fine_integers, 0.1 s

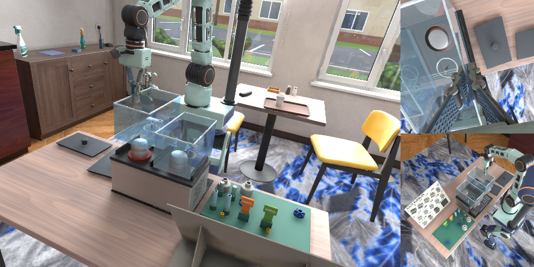R 402 -111 357, 0 0 -100, -1 -100 0, 2. Base. Camera 1190 428 691, -85 -29 -44, -37 92 11
40208,-11061,35659,31377,-200,-59,245,0,0,0

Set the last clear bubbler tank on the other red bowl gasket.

40132,-11127,35259,31624,-63,-32,0,-16,18,0
